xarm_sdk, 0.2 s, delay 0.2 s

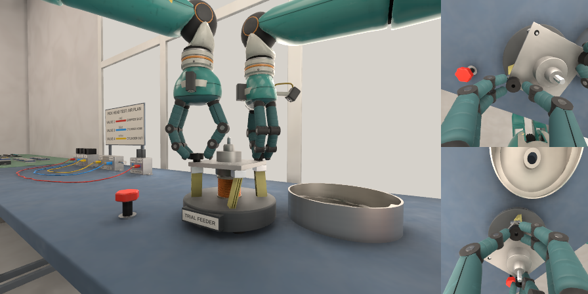R 588 -27 126, 0 0 -100, -97 -26 0, 13, tips 0 -15 144, 12 15 146, -12 16 146. L 548 89 129, 0 0 -100, -11 -99 0, 24, tips 0 21 145, 12 -20 147, -12 -20 146. Base. Camera 187 9 143, 99 10 -2, 10 -99 0
right.set_servo_cartesian([588.3, -27.1, 126.0, -179.9, -0.2, -75.0])
right.set_gripper_position(90)
right.move_thumb(0.0, -14.9, 144.2)
right.move_index(11.5, 15.3, 145.6)
right.move_middle(-11.5, 15.9, 145.9)
left.set_servo_cartesian([547.8, 89.3, 129.2, 180.0, 0.1, -6.6])
left.set_gripper_position(161)
left.move_thumb(0.0, 20.9, 145.3)
left.move_index(11.5, -20.4, 146.8)
left.move_middle(-11.5, -19.9, 146.4)
base.move(0.0, 0.0, 0.0)

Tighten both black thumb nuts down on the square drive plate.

right.set_servo_cartesian([587.6, -29.6, 126.7, -180.0, -0.2, -130.8])
right.set_gripper_position(0)
right.move_thumb(0.0, 19.1, 123.2)
right.move_index(11.5, -11.7, 132.6)
right.move_middle(-11.5, -13.1, 131.9)
left.set_servo_cartesian([550.0, 89.3, 130.1, 179.9, 0.0, 49.2])
left.set_gripper_position(177)
left.move_thumb(0.0, 22.5, 145.3)
left.move_index(11.5, -21.4, 146.8)
left.move_middle(-11.5, -20.6, 146.3)
